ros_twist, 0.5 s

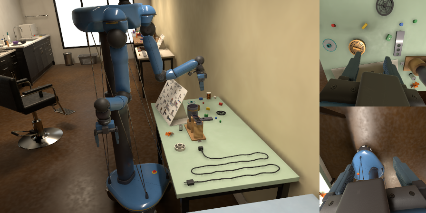R 135 -520 189, 0 0 -100, -82 -58 0, 94. L 446 383 222, 9 3 -100, 32 -95 0, 56. Base. Camera 855 -1463 886, -36 84 -40, 93 37 -5

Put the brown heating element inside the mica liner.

right_twist: {linear: {x: 0.000, y: 0.000, z: 0.000}, angular: {x: 0.00, y: 0.00, z: 0.00}}
right_gripper: {position: 0.094}
left_twist: {linear: {x: -0.005, y: 0.275, z: -0.002}, angular: {x: -0.04, y: 0.04, z: 0.57}}
left_gripper: {position: 0.056}
cmd_vel: {linear: {x: 0.000, y: 0.000}, angular: {z: 0.000}}
